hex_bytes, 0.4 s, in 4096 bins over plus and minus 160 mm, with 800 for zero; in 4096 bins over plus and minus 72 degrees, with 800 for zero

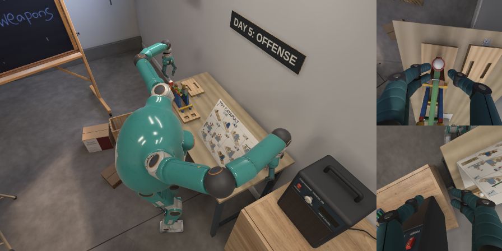R 327 873 504, 0 100 0, -9 0 100, 52, tips 0 -39 146, 12 30 147, -12 30 147. L -150 1053 1466, 7 99 -16, 87 2 50, 32, tips 0 25 146, 12 -24 147, -12 -24 147. Base. Camera 1204, 0 75 66, 100 1 0

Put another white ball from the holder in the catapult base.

800800800800800800B7080084F8018007EE8008007EE8007E37F777C80D8CF977C0C800800800800800800800800800800800800
